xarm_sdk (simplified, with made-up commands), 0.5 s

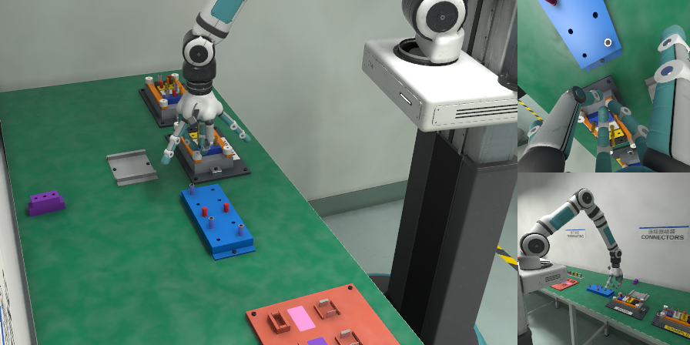R 560 -100 103, 0 -1 -100, 28 -96 1, 14, tips 0 -15 146, 107 -35 134, 9 12 146, -9 12 146, -109 -35 133. Base. Camera 797 1233 884, -23 -81 -53, -97 26 3
arm.set_servo_cartesian([560.1, -99.8, 103.2, 179.7, 0.2, 16.5])
arm.set_gripper_position(76)
arm.move_thumb(0.0, -15.1, 146.3)
arm.move_index(107.1, -34.9, 134.0)
arm.move_middle(8.6, 12.0, 146.0)
arm.move_ring(-9.4, 12.2, 146.2)
arm.move_little(-108.5, -35.2, 133.1)
base.move(0.0, 0.0, 0.0)

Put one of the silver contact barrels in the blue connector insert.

arm.set_servo_cartesian([593.6, -23.2, 82.2, 180.2, -0.1, 14.0])
arm.set_gripper_position(82)
arm.move_thumb(0.0, -16.1, 146.3)
arm.move_index(112.1, -36.9, 129.1)
arm.move_middle(8.8, 12.0, 146.1)
arm.move_ring(-9.3, 13.0, 146.9)
arm.move_little(-111.8, -35.9, 130.2)
